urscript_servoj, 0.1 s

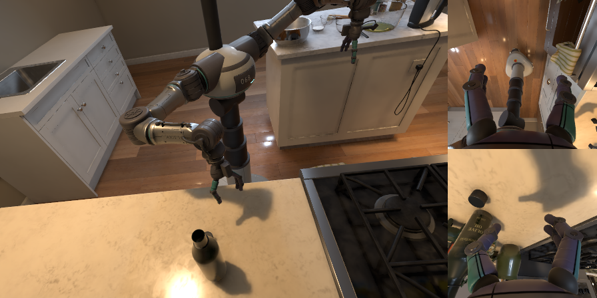R joints 103 80 83 105 -102 -80 -56, 357 -366 1017, 35 -12 -93, 15 99 -7, 54, tips 0 -33 96, 8 32 97, -8 32 97. L joints 142 43 45 79 125 93 -27, 360 269 1133, 0 0 -100, 64 -76 0, 83, tips 0 50 96, 8 -49 97, -8 -49 97. Torso joints 360. Camera 628 -570 1513, -56 44 -70, 72 68 -14
servoj([1.8063, 1.3967, 1.4494, 1.8406, -1.7730, -1.3922, -0.9827]) # right
rq_move(91) # right
set_thumb([0.000, -0.033, 0.096]) # right
set_index([0.008, 0.032, 0.097]) # right
set_middle([-0.008, 0.032, 0.097]) # right
servoj([2.4797, 0.7511, 0.7878, 1.3860, 2.1863, 1.6301, -0.4751]) # left
rq_move(0) # left
set_thumb([0.000, 0.050, 0.096]) # left
set_index([0.008, -0.049, 0.097]) # left
set_middle([-0.008, -0.049, 0.097]) # left
set_torso([0.360])

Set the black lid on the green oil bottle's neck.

servoj([1.7585, 1.6276, 1.3874, 1.9739, -1.9919, -1.1570, -0.8448]) # right
rq_move(90) # right
servoj([2.4796, 0.7504, 0.7879, 1.3846, 2.1863, 1.6307, -0.4761]) # left
